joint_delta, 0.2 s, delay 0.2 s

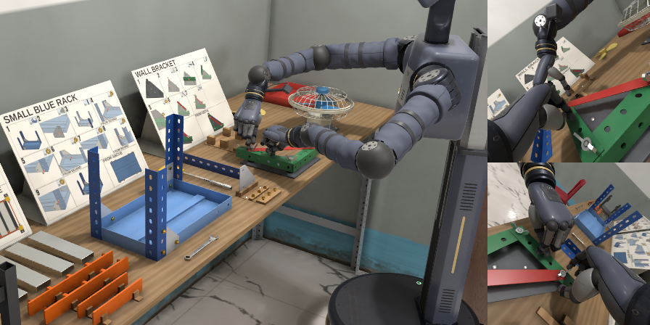R joints 78 20 -86 75 98 -52 -30, 580 33 866, 1 4 -100, 20 98 4, 22, tips 15 22 124, 15 74 126, 6 44 74, -10 40 66, -21 39 60. L joints 56 54 -81 118 20 -25 49, 514 70 856, 34 -34 -88, -62 62 -48, 0, tips 9 -55 118, 19 -38 119, 6 -45 64, -10 -43 57, -22 -41 52. Torso joints 635. Base. Camera 464 2002 1638, 6 -92 -39, -99 -9 5

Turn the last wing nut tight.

R496476522447565442361499t500500500i499497499m500500499r500500500l500500500 L497500496493499502498500t509484490i505519487m500500499r500499498l500499499 B500500500
